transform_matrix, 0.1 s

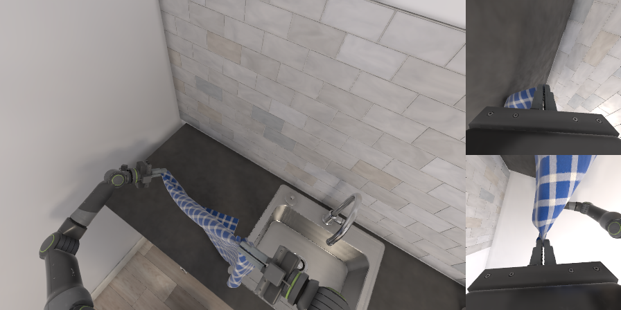R 462 1 663, 8 96 -26, -93 -2 -37, 3. L 619 499 306, 80 -37 -47, 55 12 83, 2. Camera 313 -25 1267, 49 28 -83, 56 -83 6
right matrix: 0.366 -0.927 0.082 0.462 -0.269 -0.021 0.963 0.001 -0.891 -0.374 -0.257 0.663; gripper: 0.003
left matrix: 0.251 0.546 0.799 0.619 0.920 0.122 -0.372 0.499 -0.301 0.829 -0.472 0.306; gripper: 0.002

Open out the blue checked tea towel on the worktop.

right matrix: 0.366 -0.927 0.082 0.461 -0.268 -0.021 0.963 0.003 -0.891 -0.375 -0.256 0.663; gripper: 0.006
left matrix: 0.252 0.545 0.800 0.620 0.920 0.122 -0.373 0.502 -0.301 0.829 -0.471 0.306; gripper: 0.000
